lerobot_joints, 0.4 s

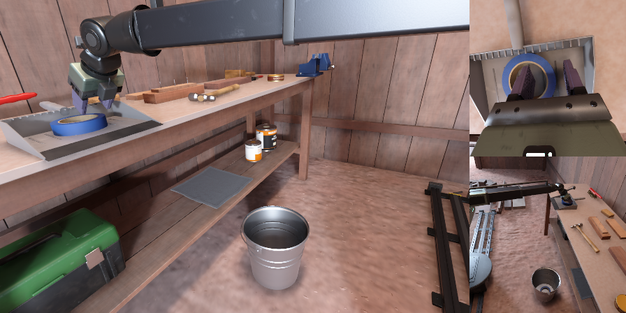R joints -15 231 231 -12 -49 -163, 1006 225 836, 67 2 -74, 3 -100 1, 52. Torso joints 502. Camera 382 506 923, 54 -74 -39, -82 -57 -6
{"j1.pos": -14.9, "j2.pos": 230.8, "j3.pos": 230.8, "j4.pos": -11.8, "j5.pos": -49.1, "j6.pos": -162.7, "grip.pos": 55, "t1.pos": 501.9}

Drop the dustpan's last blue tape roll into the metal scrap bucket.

{"j1.pos": -14.9, "j2.pos": 230.7, "j3.pos": 230.7, "j4.pos": -11.8, "j5.pos": -49.1, "j6.pos": -162.7, "grip.pos": 55, "t1.pos": 478.6}
